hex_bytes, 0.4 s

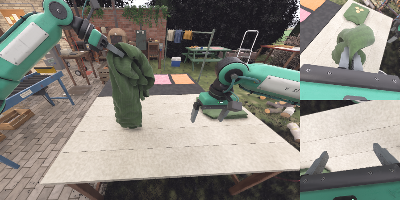R 242 317 297, 0 100 0, -100 0 -4, 110. L -129 97 478, 73 61 30, 38 0 -93, 7. Base. Head -2 36. Camera 600, 0 59 81, 100 0 0

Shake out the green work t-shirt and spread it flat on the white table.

8008008008008008000008A68307E981285C7E3F21800800800800800
